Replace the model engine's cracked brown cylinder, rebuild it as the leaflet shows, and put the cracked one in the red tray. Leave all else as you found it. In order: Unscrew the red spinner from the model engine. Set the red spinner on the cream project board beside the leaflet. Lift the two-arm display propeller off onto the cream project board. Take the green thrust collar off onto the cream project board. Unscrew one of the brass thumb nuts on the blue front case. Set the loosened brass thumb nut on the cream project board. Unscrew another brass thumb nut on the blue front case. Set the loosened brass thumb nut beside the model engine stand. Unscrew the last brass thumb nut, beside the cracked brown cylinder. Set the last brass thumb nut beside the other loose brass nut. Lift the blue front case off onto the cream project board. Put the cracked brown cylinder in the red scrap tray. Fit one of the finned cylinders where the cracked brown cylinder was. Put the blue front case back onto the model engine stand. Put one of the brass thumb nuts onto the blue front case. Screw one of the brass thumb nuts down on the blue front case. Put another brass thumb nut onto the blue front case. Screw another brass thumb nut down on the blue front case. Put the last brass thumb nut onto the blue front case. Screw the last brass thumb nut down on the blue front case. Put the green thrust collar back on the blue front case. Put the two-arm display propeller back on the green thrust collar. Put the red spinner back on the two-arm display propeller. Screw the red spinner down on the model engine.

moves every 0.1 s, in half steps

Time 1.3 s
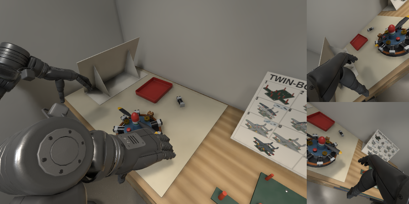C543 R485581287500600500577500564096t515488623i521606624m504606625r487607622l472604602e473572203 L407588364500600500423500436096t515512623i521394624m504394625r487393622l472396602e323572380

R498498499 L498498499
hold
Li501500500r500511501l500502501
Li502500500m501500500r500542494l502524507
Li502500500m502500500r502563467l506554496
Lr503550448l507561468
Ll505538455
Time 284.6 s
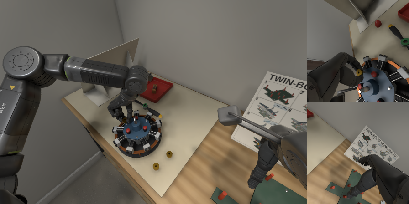C543 R551581285500600500566500575096t515488623i521606624m504606625r487607622l472604602e553572201 L458612347499597477589490455016t516470624i523439625m507438625r490457556l478459551e405544341

L499510502
L499510502
L499508502
L497510500
L497510500
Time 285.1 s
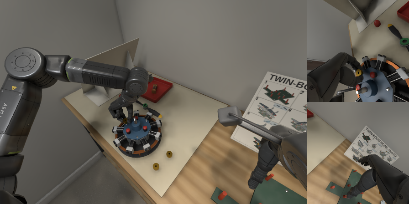C543 R551581285500600500566500575096t515488623i521606624m504606625r487607622l472604602e553572201 L458613347499597477589490455016t515471624i523440625m507439624r490457556l478459551e405545341

L497510500
hold
hold
hold
L500496497500524500500
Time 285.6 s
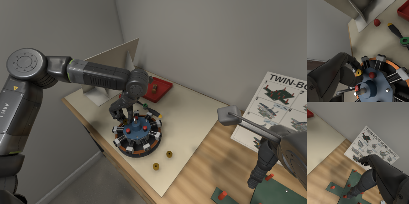C543 R551581285500600500566500575096t515488623i521606624m504606625r487607622l472604602e553572201 L458615347499597477589490455017t515470624i523440625m507438625r490457556l478459551e405546341

L501496496500552500500
L502496494501586498500e481490498
L504496495501608498500
L502496494500622500500e451494504
L502496494500624500500
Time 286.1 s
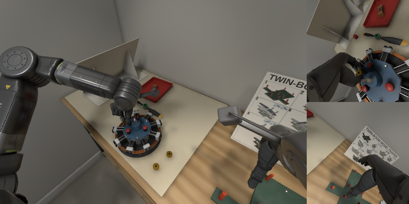C543 R551581285500600500566500575096t515488623i521606624m504606625r487607622l472604602e553572201 L458615347484597483534490407016t516470624i523439626m507438625r490457556l478459551e399544342

L501496493500626500500e422508512
L501496493500622500500t499490497i500504498m499507497
L498496493500600500500t500497499i500501499m500502499
L498496496500570500500t500501500i500499500m500499500
L498496499498516499500t500501500i499499500
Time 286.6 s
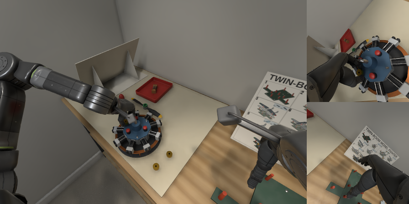C543 R551581286500600500566500575096t515488623i521606624m504606625r487607622l472604602e553572201 L458615346477597503446490416019t518471624i524438625m506437625r490457556l478459551e381549345

L499498502498464499500t499502500i499498500m500498500e528486494
L499498502500418500500t499502500i500498500m500497500
L498498503500392500500t499504500i500494500m500496500r500501501l500501501e585472483
L498498503500376500500t499503500i500496500m500496500r500500503l501503503
L495498503500374500500t498496500i500504500m500503500r500503510l501502509
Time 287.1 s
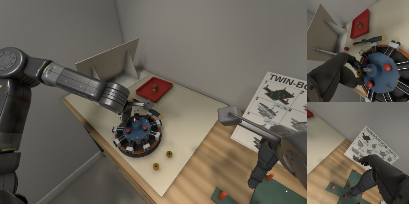C543 R552582285500600500566500575096t515488623i521606624m504606625r487607622l472604602e553572201 L458615346481597487511489401028t516475625i523432625m506433625r490457557l478460552e395544342

L493498502502376501500t499494500i500505500m500505500e566500491
L493500502502380501500t499494500i500505500m500505500
L494498501500402500500t500495500i500501500m500500499
L494500501500430500500t501495499i500503499m500503499
L497498500500484500500t502490497i499506498m500505498r500500497l500500497e507500498
